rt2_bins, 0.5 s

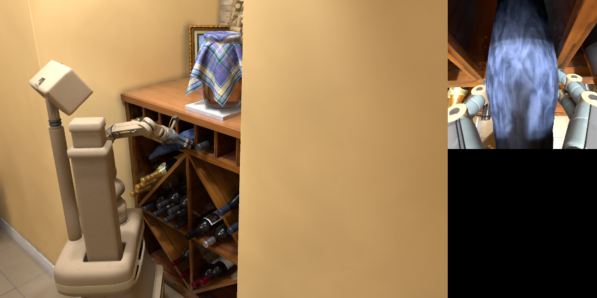R 144 -309 939, 60 -58 -55, -70 -72 0, 65, tips 0 -40 122, 10 42 123, -10 36 123. Camera -1456 -387 1603, 91 -5 -40, -6 -100 0

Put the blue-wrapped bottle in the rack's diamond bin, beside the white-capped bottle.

0 120 140 140 122 126 127 135 128 128 128 128 128 128 128 128 128
